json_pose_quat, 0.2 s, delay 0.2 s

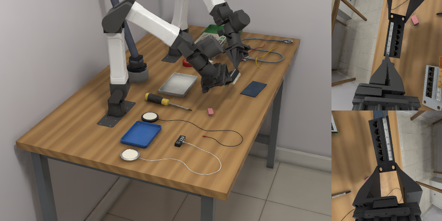R 422 -114 116, 50 39 -78, 84 2 55, 43. L 430 1 128, 45 -61 -66, -83 1 -56, 0. Camera 860 -1698 929, -34 80 -50, 92 39 -2
{"right": {"position": [0.422, -0.114, 0.116], "rotation": [0.065, 0.618, 0.712, 0.328], "gripper": 0.043}, "left": {"position": [0.430, 0.001, 0.128], "rotation": [0.018, 0.572, -0.709, 0.413], "gripper": 0.000}}

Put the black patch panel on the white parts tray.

{"right": {"position": [0.422, -0.113, 0.116], "rotation": [0.064, 0.617, 0.712, 0.329], "gripper": 0.033}, "left": {"position": [0.424, 0.042, 0.133], "rotation": [0.018, 0.573, -0.707, 0.414], "gripper": 0.016}}
